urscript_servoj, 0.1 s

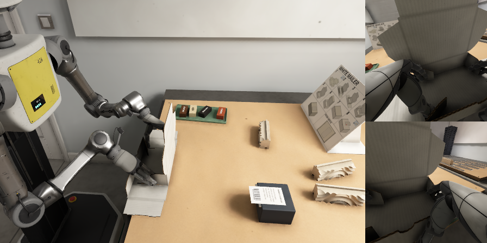R joints 6 13 -56 114 -35 -87 108, 495 -47 17, 40 32 -86, 73 -68 8, 104, tips 8 -20 128, 27 117 132, 5 128 128, -8 118 129. L joints 7 21 -33 124 10 -72 52, 525 94 44, 4 -42 -91, -100 0 -5, 76, tips 11 -5 134, 25 -98 135, 7 -97 136, -11 -100 131. Torso joints 727. Base. Camera 737 -811 805, -9 82 -56, 100 9 -2
servoj([0.1075, 0.2316, -0.9747, 1.9898, -0.6078, -1.5220, 1.8852]) # right
rq_move(0) # right
set_thumb([0.008, -0.020, 0.128]) # right
set_index([0.027, 0.117, 0.132]) # right
set_middle([0.005, 0.128, 0.128]) # right
set_ring([-0.008, 0.118, 0.129]) # right
servoj([0.1148, 0.3613, -0.5728, 2.1709, 0.1770, -1.2626, 0.9105]) # left
rq_move(67) # left
set_thumb([0.011, -0.005, 0.134]) # left
set_index([0.025, -0.098, 0.135]) # left
set_middle([0.007, -0.097, 0.136]) # left
set_ring([-0.011, -0.100, 0.131]) # left
set_torso([0.727])
set_base([0.000, 0.000, 0.0000])

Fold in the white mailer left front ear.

servoj([0.1020, 0.2360, -0.9612, 1.9890, -0.5665, -1.4981, 1.8916]) # right
set_index([0.025, 0.118, 0.131]) # right
set_middle([0.006, 0.120, 0.131]) # right
set_ring([-0.011, 0.114, 0.131]) # right
servoj([0.0996, 0.4150, -0.5258, 2.1912, 0.2418, -1.2465, 0.8897]) # left
rq_move(62) # left
set_index([0.025, -0.098, 0.136]) # left
set_middle([0.006, -0.098, 0.135]) # left
set_base([0.000, 0.000, -0.0003])
